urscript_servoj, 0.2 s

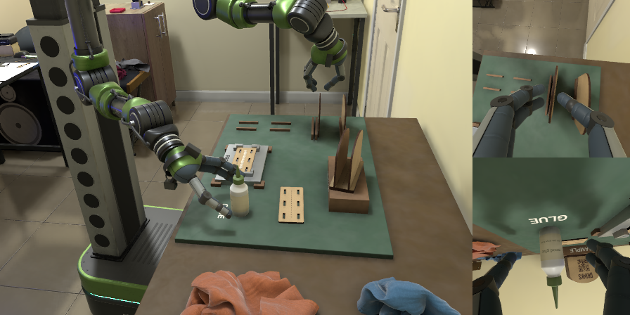R joints 40 -9 107 -3 -35 -111, 519 -484 62, 81 7 -59, -8 100 2, 108, tips 0 -64 146, 12 62 147, -12 61 147. L joints -34 52 44 -37 -83 -149, 668 -55 152, -16 39 -91, 99 12 -12, 18, tips 0 18 146, 12 -17 147, -12 -17 147. Torso joints 641. Base. Camera 737 -1186 561, -24 84 -49, 97 25 -5
servoj([0.6902, -0.1521, 1.8600, -0.0476, -0.6141, -1.9401]) # right
rq_move(36) # right
set_thumb([0.000, -0.064, 0.146]) # right
set_index([0.012, 0.062, 0.147]) # right
set_middle([-0.012, 0.061, 0.147]) # right
servoj([-0.5919, 0.9128, 0.7687, -0.6510, -1.4423, -2.5972]) # left
rq_move(219) # left
set_thumb([0.000, 0.018, 0.146]) # left
set_index([0.012, -0.017, 0.147]) # left
set_middle([-0.012, -0.017, 0.147]) # left
set_torso([0.641])
set_base([0.000, 0.000, 0.0000])

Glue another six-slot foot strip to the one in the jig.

servoj([0.7395, -0.2254, 1.9944, 0.0311, -0.7147, -1.8536]) # right
rq_move(73) # right
set_thumb([0.000, -0.054, 0.146]) # right
set_index([0.012, 0.051, 0.147]) # right
set_middle([-0.012, 0.050, 0.147]) # right
servoj([-0.5919, 0.9122, 0.7699, -0.6511, -1.4424, -2.5975]) # left
set_index([0.012, -0.018, 0.146]) # left
set_base([0.000, 0.000, 0.0001])
